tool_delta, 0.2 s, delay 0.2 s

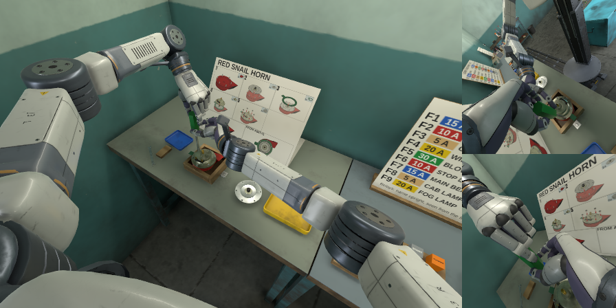R -116 482 553, -89 31 34, 36 0 93, 11, tips 15 28 124, 15 64 126, 6 45 62, -10 42 56, -22 42 51. L -118 440 554, 2 100 0, -63 1 78, 24, tips 15 -20 124, 15 -74 126, 6 -43 74, -10 -40 66, -22 -39 59. Base. Head 24 48. Camera 647, 0 74 67, 100 0 0

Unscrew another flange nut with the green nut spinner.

R500499500500500500489t501514496i502486496m500500500r500500500l501500500 L501501500499501503499t500500500i500500500m500500500r500500500l500500500 B500500500 E499500
